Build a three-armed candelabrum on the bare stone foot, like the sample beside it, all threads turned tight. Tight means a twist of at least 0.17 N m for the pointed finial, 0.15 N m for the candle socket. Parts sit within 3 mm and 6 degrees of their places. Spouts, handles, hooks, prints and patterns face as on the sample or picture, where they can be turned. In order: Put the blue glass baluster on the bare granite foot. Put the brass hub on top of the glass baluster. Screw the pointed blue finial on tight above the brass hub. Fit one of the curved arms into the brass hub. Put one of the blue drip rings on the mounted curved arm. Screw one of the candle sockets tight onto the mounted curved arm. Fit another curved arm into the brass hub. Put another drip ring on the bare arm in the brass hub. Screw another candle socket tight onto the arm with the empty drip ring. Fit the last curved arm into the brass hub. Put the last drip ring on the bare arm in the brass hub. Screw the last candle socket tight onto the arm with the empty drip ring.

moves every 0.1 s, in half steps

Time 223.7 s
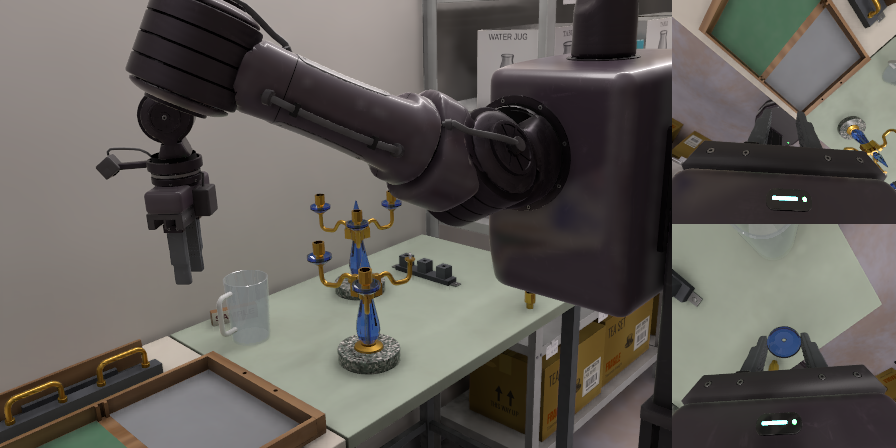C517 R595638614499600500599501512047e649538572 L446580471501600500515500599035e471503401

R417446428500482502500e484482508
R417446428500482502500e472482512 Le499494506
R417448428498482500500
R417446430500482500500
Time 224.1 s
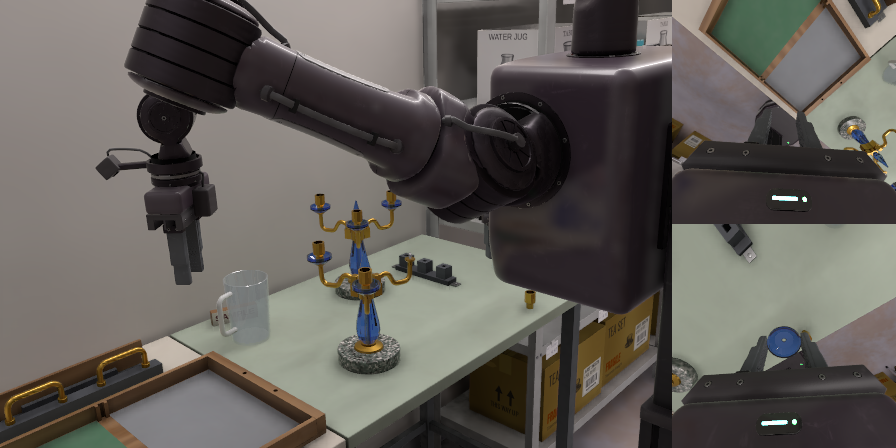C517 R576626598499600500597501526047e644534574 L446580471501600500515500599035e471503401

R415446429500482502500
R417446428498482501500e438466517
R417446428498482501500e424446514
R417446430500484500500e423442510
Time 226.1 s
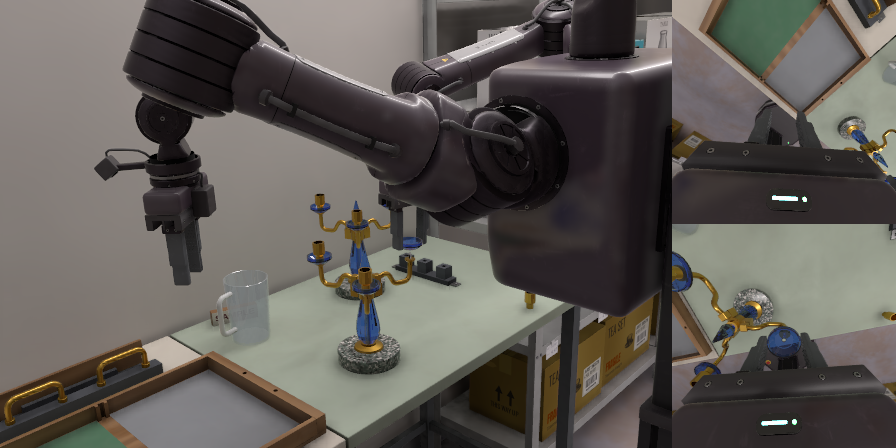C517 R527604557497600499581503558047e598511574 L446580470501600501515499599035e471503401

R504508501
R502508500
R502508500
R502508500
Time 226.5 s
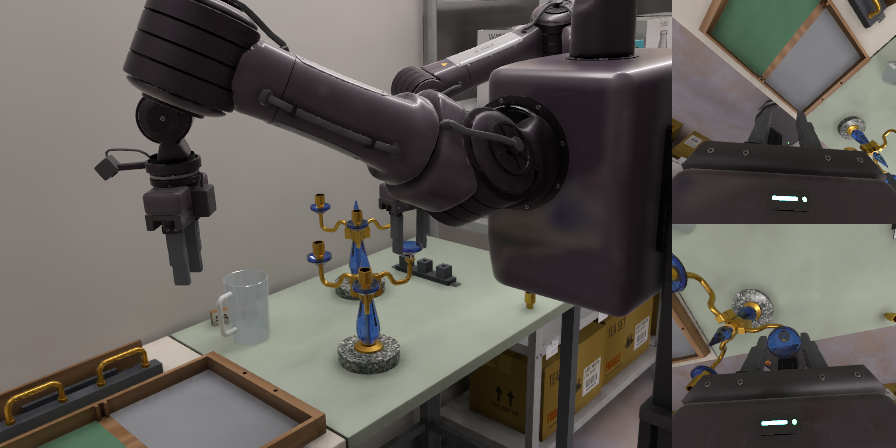C517 R527607558497600499581503558047e597512574 L446580470501600500515499599035e471503401

R502508499
R504508499
R504510499
R502510499
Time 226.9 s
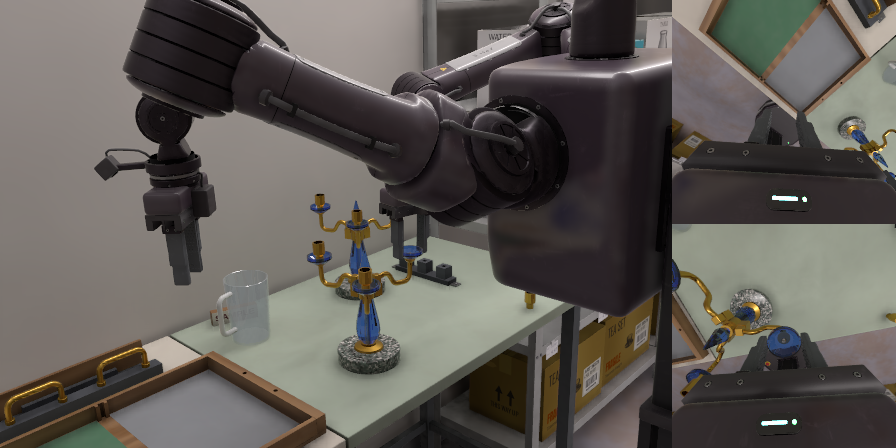C517 R527609557497600499581503558047e597514575 L446580470501600500515499599035e471503401

R502508500
R502506500
hold
R502498500
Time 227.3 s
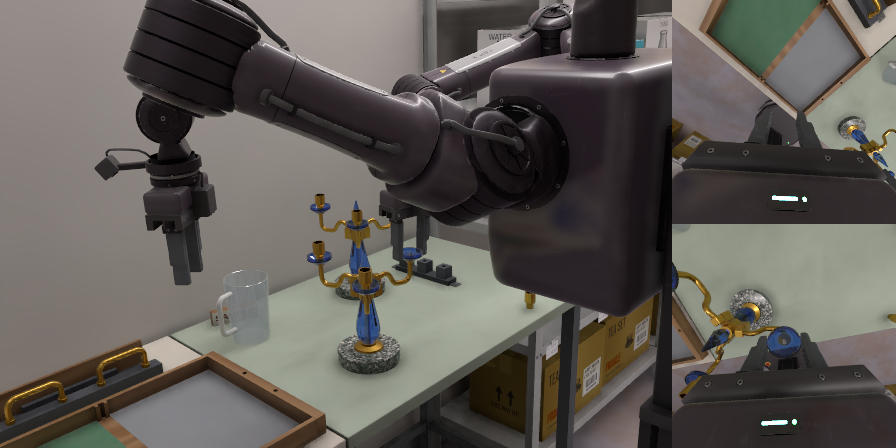C517 R526610558496600499581504558047e597514575 L446580470501600501515499599035e471503401

hold
R502500499
hold
hold
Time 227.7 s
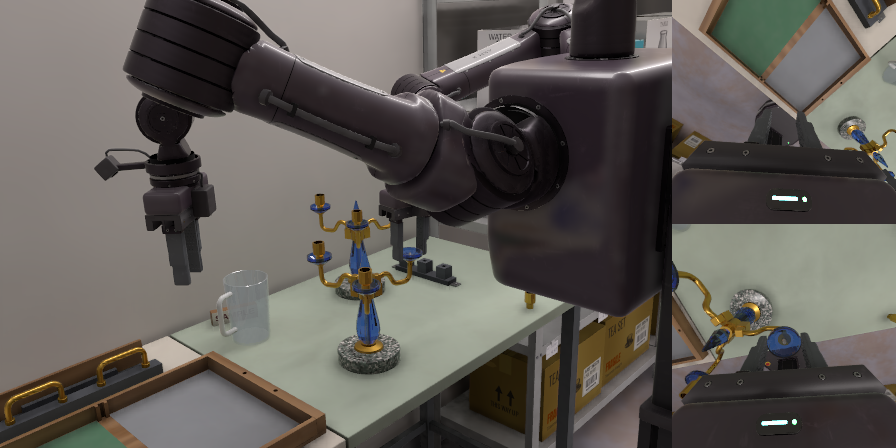C517 R526609557497600499581503558047e597514575 L446580470501600500515499599035e471503401

hold
R504500501500500500516
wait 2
R502500499
hold
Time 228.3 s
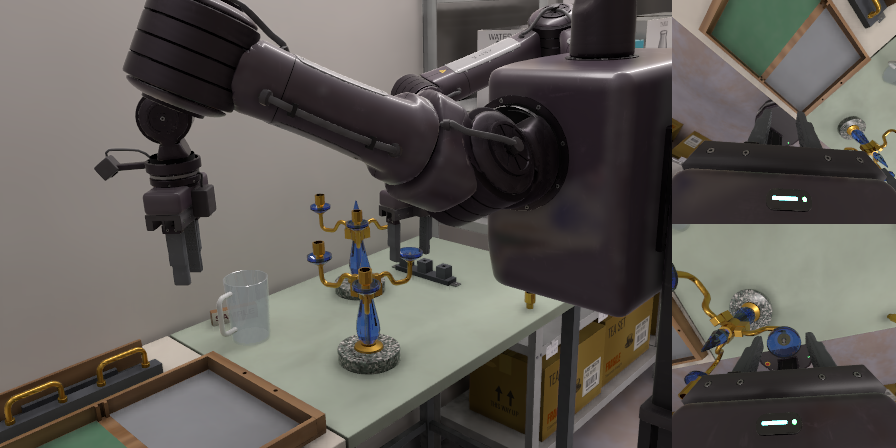C517 R527610557497600499581503558063e597514575 L446580470501600500515499599035e471503401

hold
hold
R504484501
R504466501
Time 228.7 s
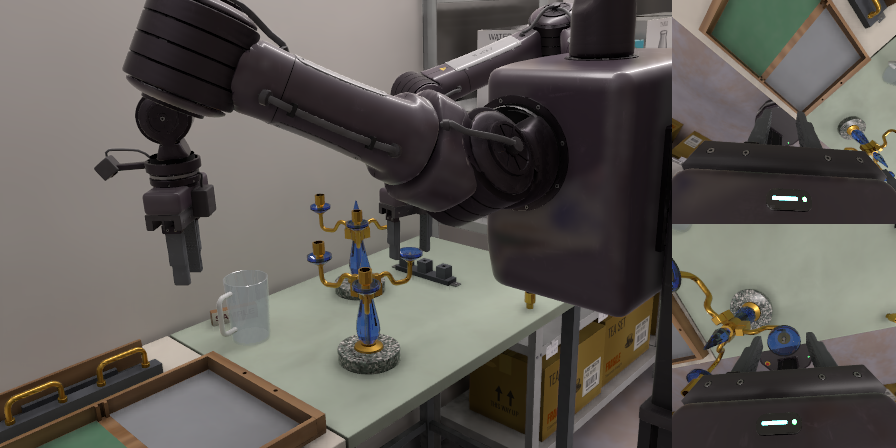C517 R527608558497600499581503558063e597514575 L446580470501600500515499599035e471503401

R512460503500496500500
R522466510500490500500
R544478523500480500500
R571494536502472499500
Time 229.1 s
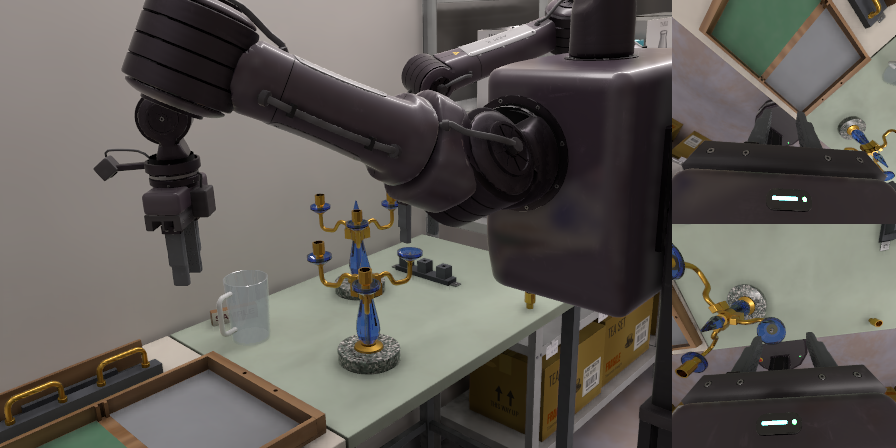C517 R531601560497600499576503565063e604511575 L445580470501600501515499599035e471503401

R589508547502466500500
R598520551500462500500e592512504
R597538551500460498500e582518502
R589554547502460499500e570530501
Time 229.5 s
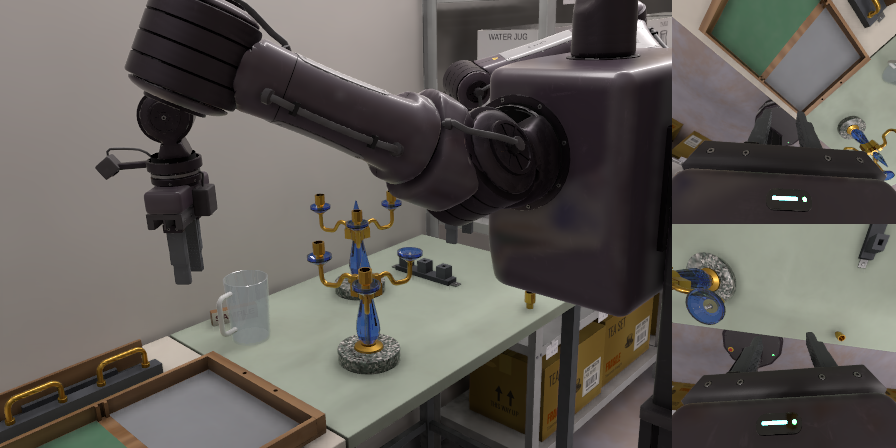C517 R554608573498600499551502586063e624513576 L446580471501600501515499599035e471503401

R586564544502460499500e566536498
R584568544502460499500e567550496
R584570544502460499500e565564494
R586568544502460499500e563562487
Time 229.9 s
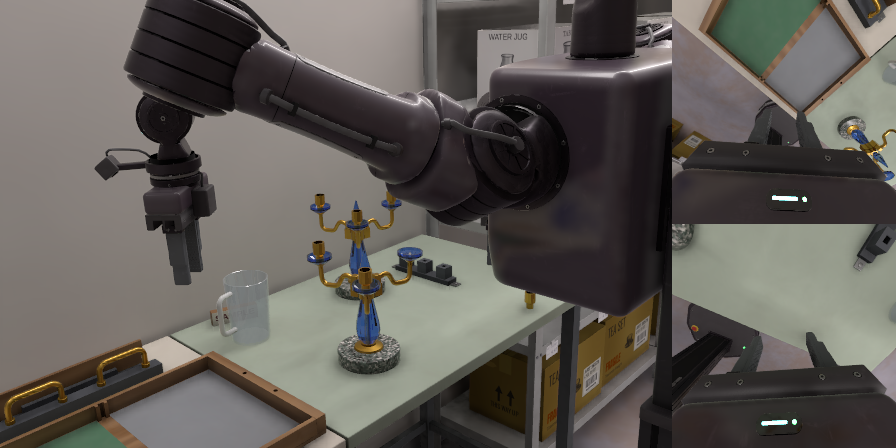C517 R570622581499600499527501596063e640525575 L446580471501600500515499599035e471503401

R582564541500462498500e556556483
R575560537500464498500e548548483
R564552533502470499500
R551542527502476500500
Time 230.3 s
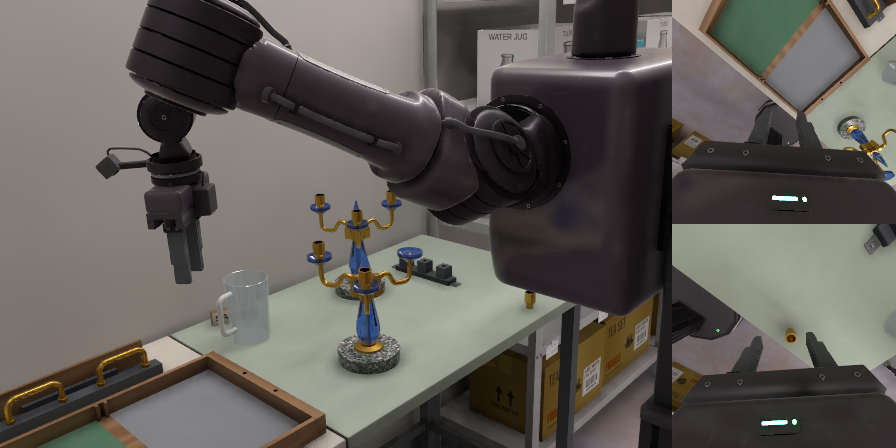C517 R589636591500600500498500600063e651535571 L446580471501600500515499599035e471503401

R535528517500482500500
R524516510500488500500
R513508505502494500500
hold
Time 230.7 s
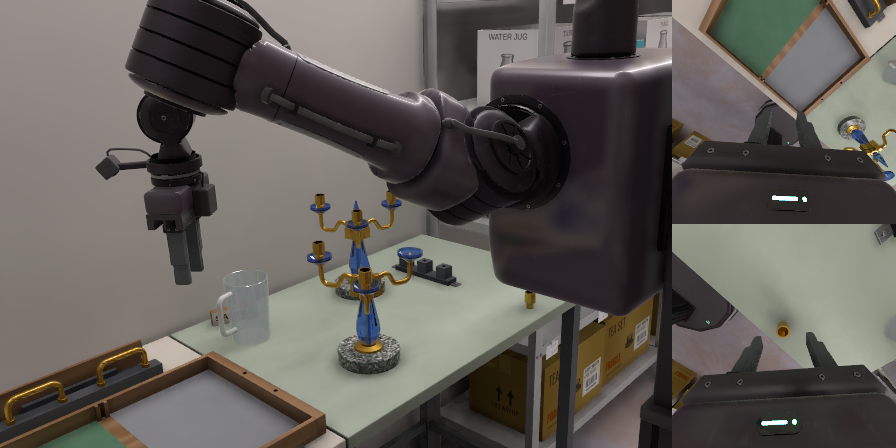C517 R593640593500600500490500600063e654536569 L446580471501600500515499599035e471503401

hold
hold
R499512498500500500482
R497528497
R497536497e481514512 Le499500506
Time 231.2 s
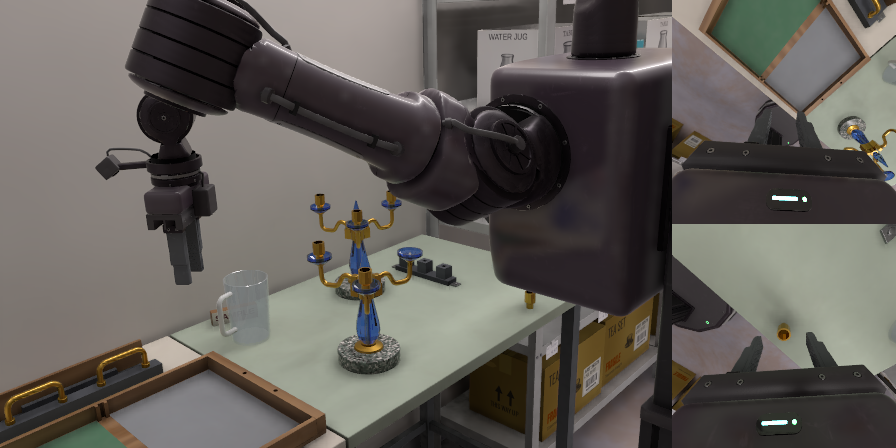C517 R593643593500600500490500600063e653537570 L446580471501600500515499599035e471503401

R498538500e484516508
R500530498e484512508
R500518498e488508505
R500508498
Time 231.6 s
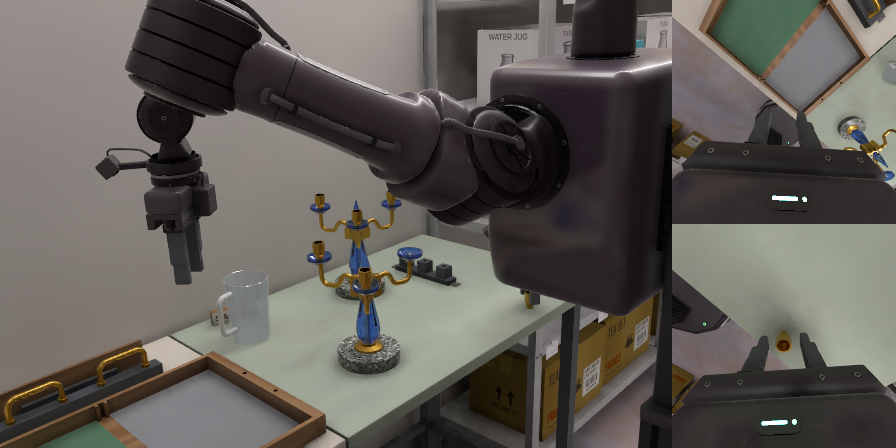C517 R592650593500600500490500600045e650540571 L446580471501600500515500599035e471503401

R500502498
hold
R502498499
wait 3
R502498500
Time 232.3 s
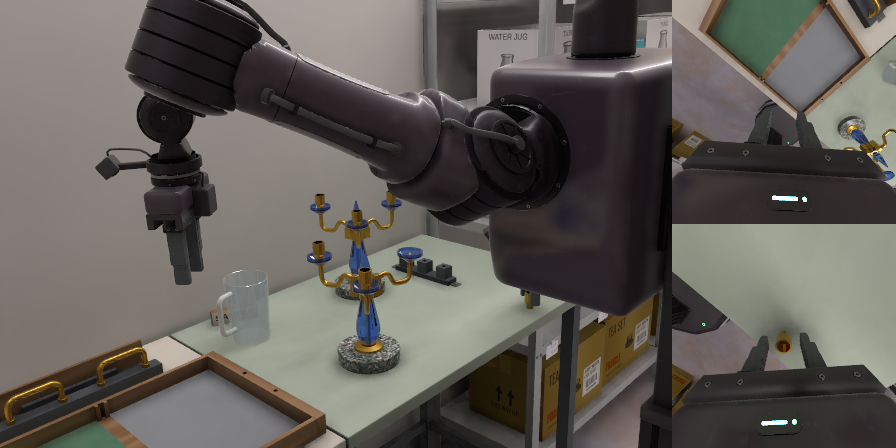C517 R592651593500600500490500600045e650540571 L446580471501600500515499599035e471503401

hold
hold
hold
R500498498500500500474
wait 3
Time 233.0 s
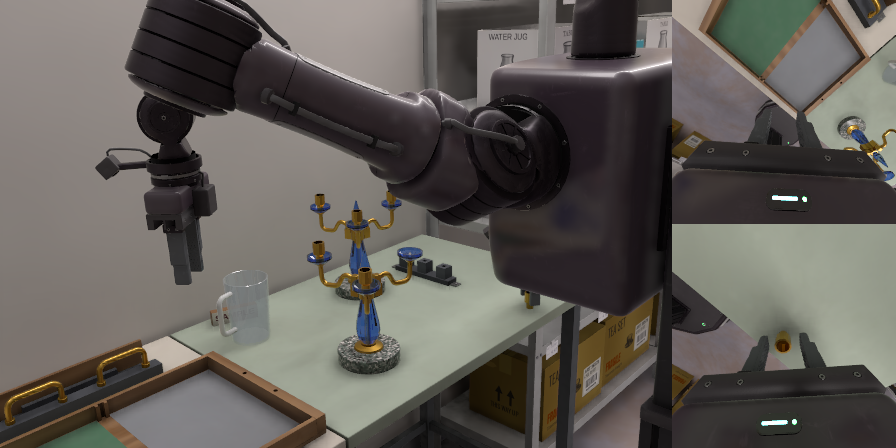C517 R592651593500600500490500600044e650540571 L446580471501600500515499599035e471503401

hold
hold
R500490498500498500495
R500474498
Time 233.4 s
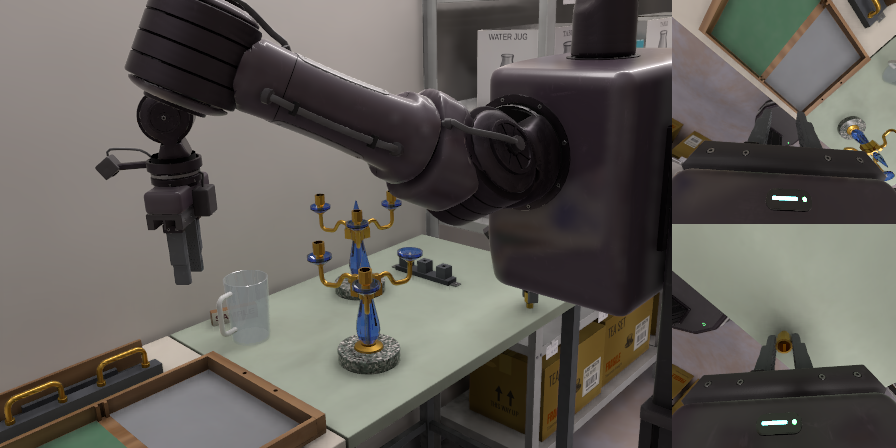C517 R592650593500600500490500600022e651540571 L446580471501600500515499599035e471503401

R488458491500494500500
R470448480500484500500
R448440470500474500500
R431434462500466500500
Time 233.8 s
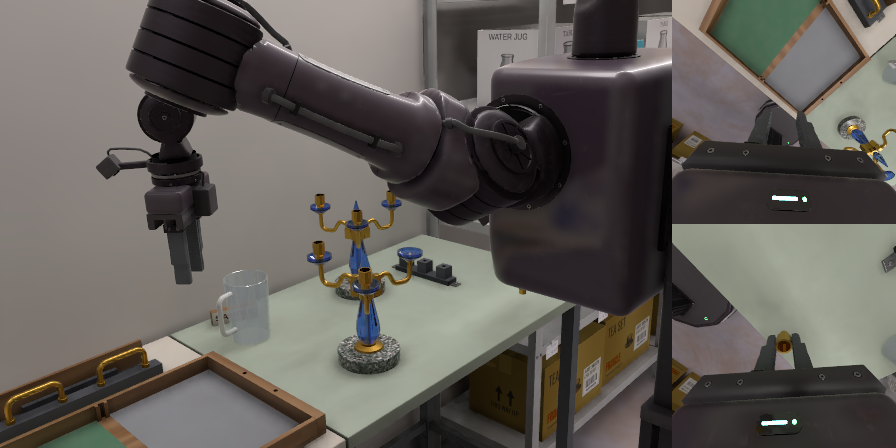C517 R586639590499600500478500598021e650538571 L446580471501600500515500599035e471503401

R424430456500462500500
R422428456500460502500
R422428456500460502500e441468522
R423428454498460501500e427452521
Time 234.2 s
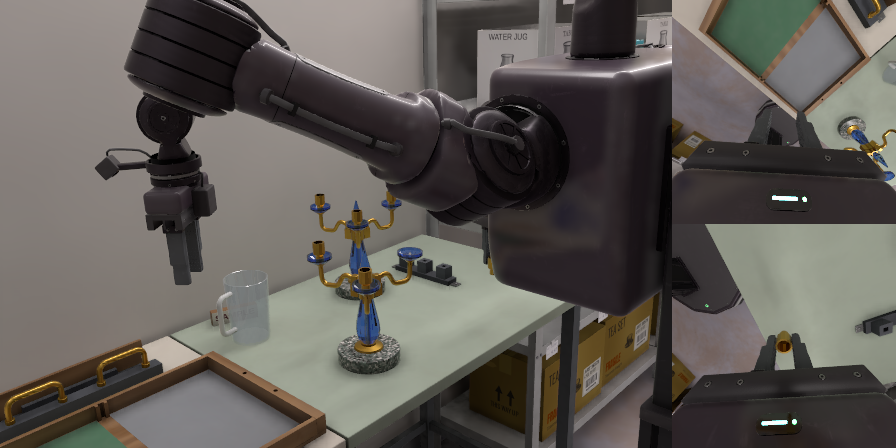C517 R570625582499600500453500588021e639532576 L446580471501600500515500599035e471503401

R422426456500460502500e422434514
R424428456500460502500e420428505
R424428456500460502500e420432497
R422430456500462502500e420434490
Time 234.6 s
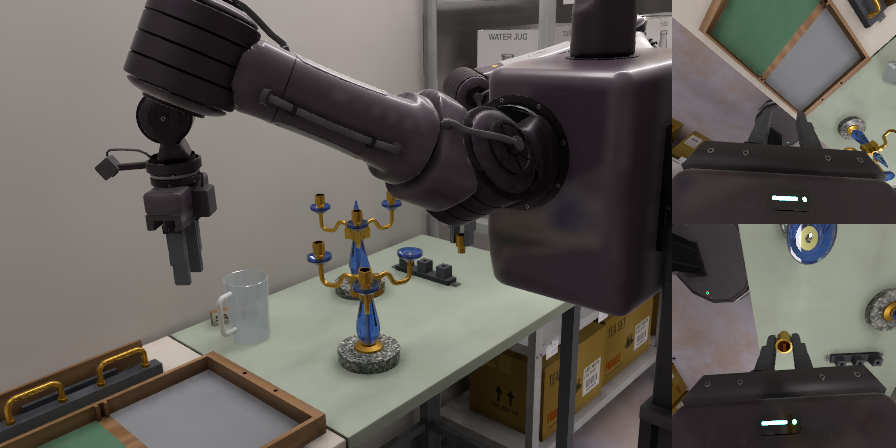C517 R553609572498600499428499569021e623517577 L446580471501600500515500599035e471503401

R422440456500462502500e419438484
R422454456500462502500e420454482
R430474460500468502500
R440494467500472502500
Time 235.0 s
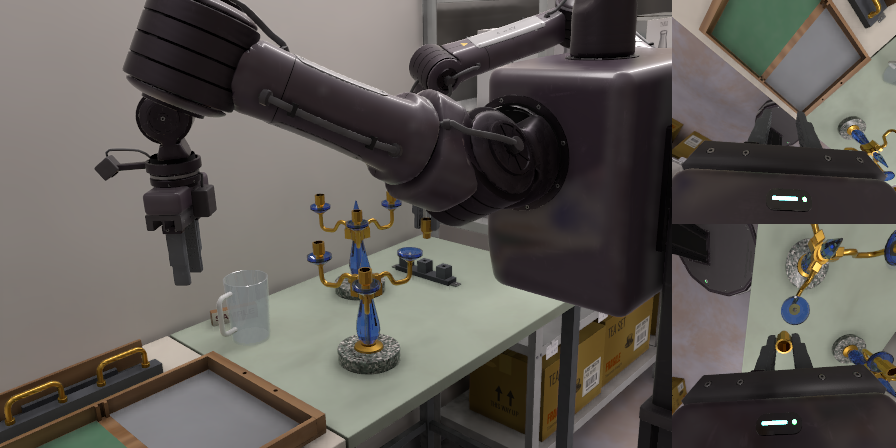C517 R533597561498600498410499543021e606507574 L446580470501600500515499599035e471503401

R458508477500478502500
R480516489501486502500
R495514495501492502500
hold
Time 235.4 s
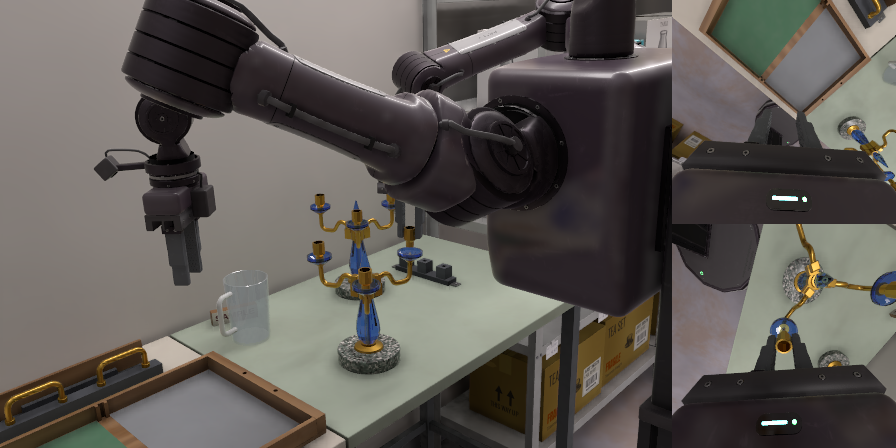C517 R527600558497600498405498532021e599508573 L446580470501600500515499599035e471503401

hold
R502498500500500500500
hold
hold
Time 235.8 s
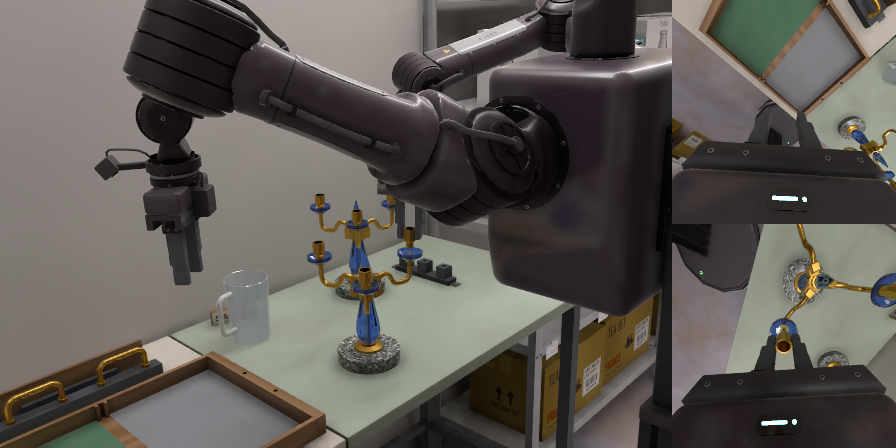C517 R527600558497600498405498531021e598508573 L446580470501600501515499599035e471503401

hold
hold
R506500501
hold
hold
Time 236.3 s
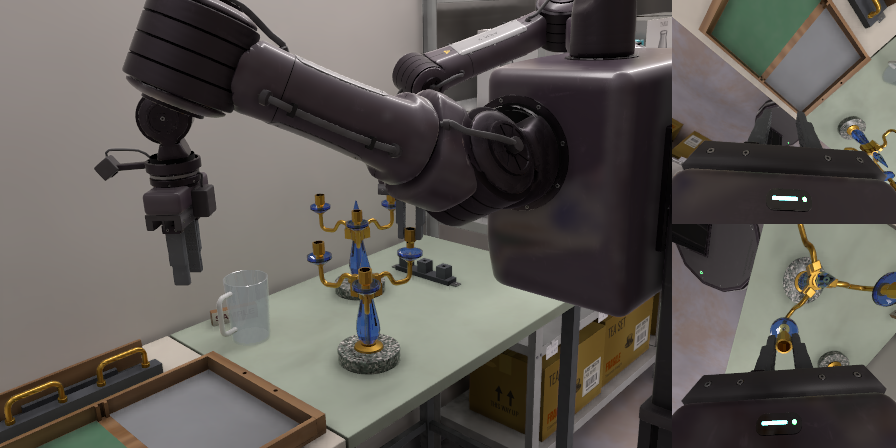C517 R527600558497600498405498531021e599508573 L446580470501600500515499599035e471503401

hold
R504500499
R504504499
R502508500
R502510500
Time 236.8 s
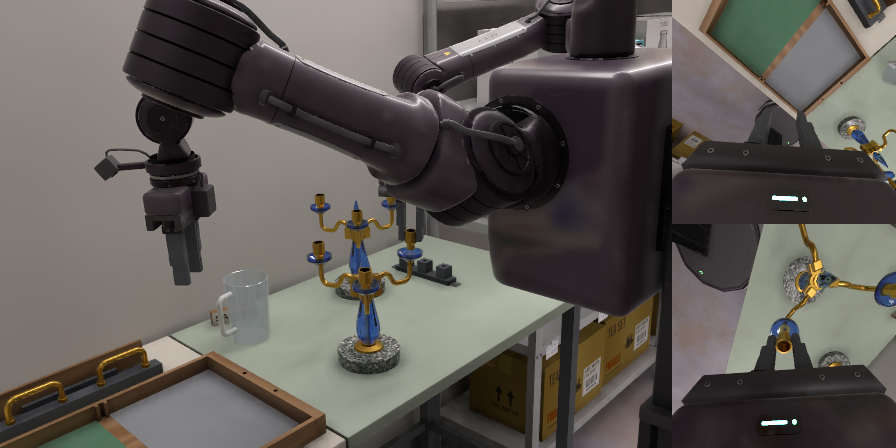C517 R527602558497600498405498531021e599508573 L446580470501600500515499599035e471503401

R502510499498500501500
R502510499
R502510499
R504510499
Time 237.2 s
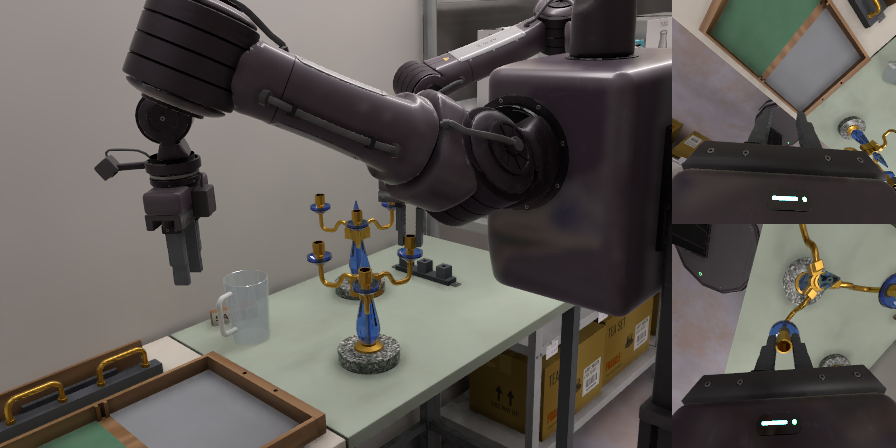C517 R527604558497600497405498531021e598510574 L446580470501600500515499599035e471503401

R504506501
R502498500
hold
hold
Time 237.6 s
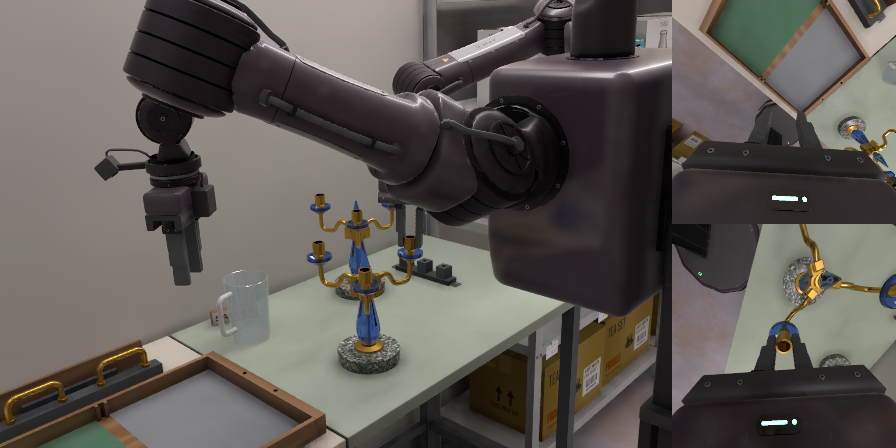C517 R527604558497600497405498531021e598510574 L446580470501600501515499599035e471503401

hold
R504500499
hold
R504500499500514500500
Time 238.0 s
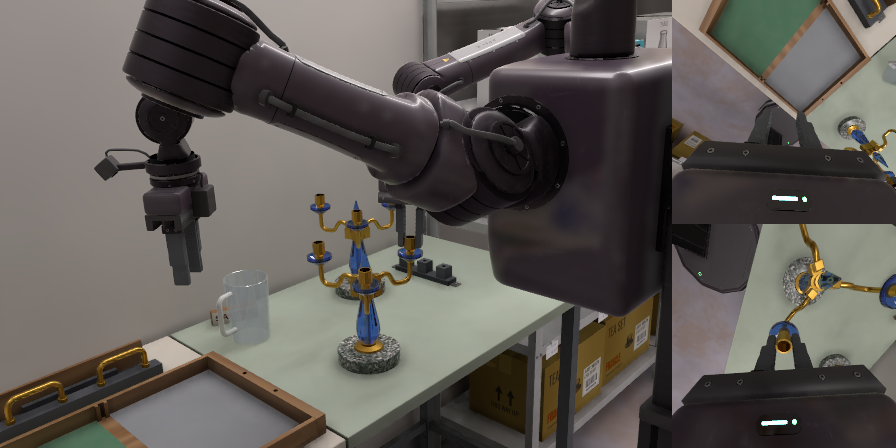C517 R527604558497600497406498533021e598510574 L446580470501600500515499599035e471503401

R504500501499554498500
R504500501499590498500
R504500501497604497500
R504500501497606497500e496506501
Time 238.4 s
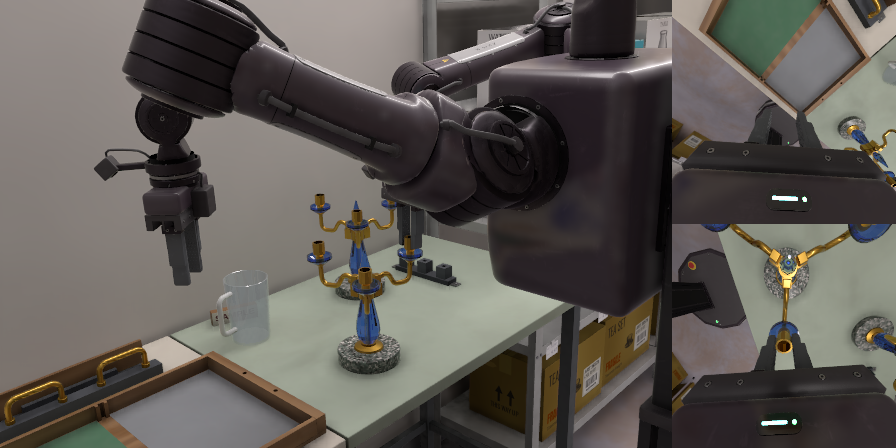C517 R527604558497600497447501585021e599514575 L446580470501600501515499599035e471503401

R504500501497606497500e495494497
R504500499499606498500
R504500499499604498500e494498499
R504500501497604497500e493494496
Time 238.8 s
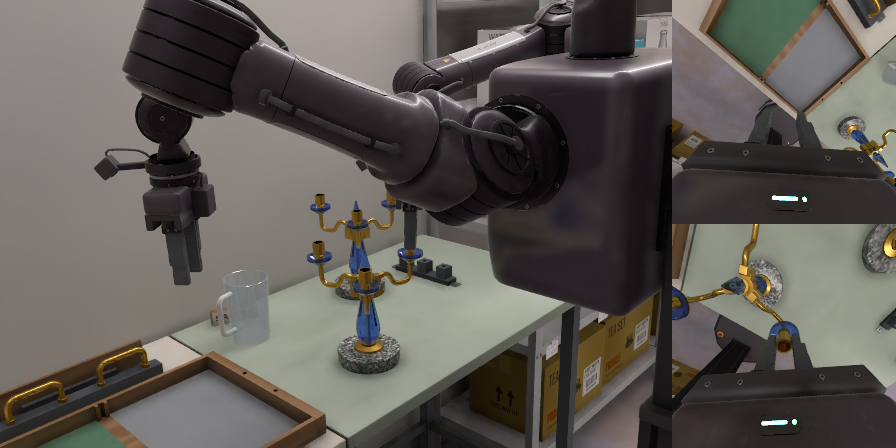C517 R527604558496600497525503597021e599513575 L446580470501600501515499599035e471503401

R504500501497606497500
R504500501497606497500e494502499
R504500501497606495500
R504500501497606495500e492504500
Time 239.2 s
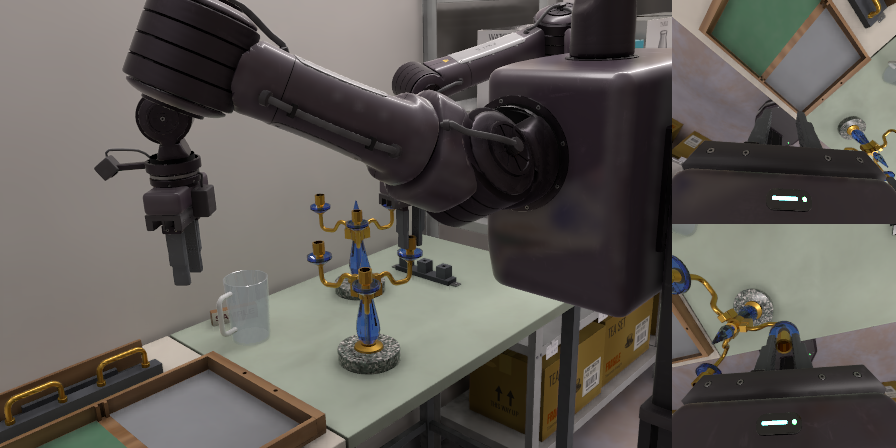C517 R527604558496600497582504557021e599514575 L446580470501600500515499599035e471503401

R506500501497606497500e493494496
R504500501497606497500
R504500501497606495500e490500498
R504500501497606495500e491492496
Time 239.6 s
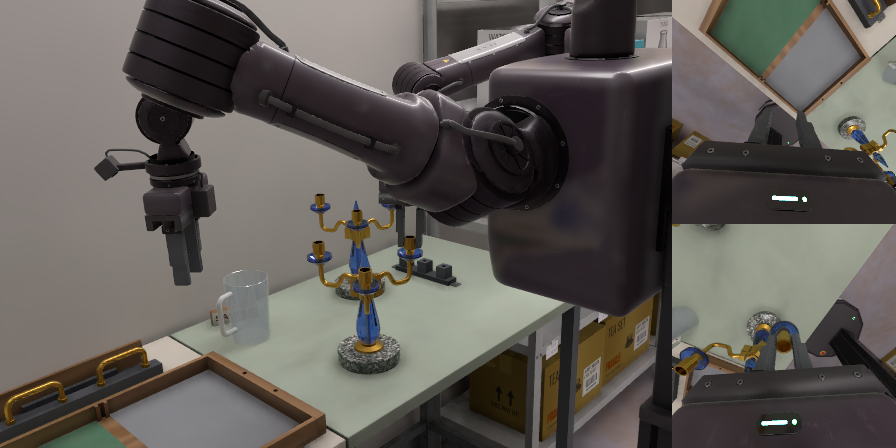C517 R527604558496600497595503468021e599514575 L446580470501600500515499599035e471503401

R506500501497606495500
R506500500497606495500e494504500
R506500501497606497500e493496496
R506500501497606497500
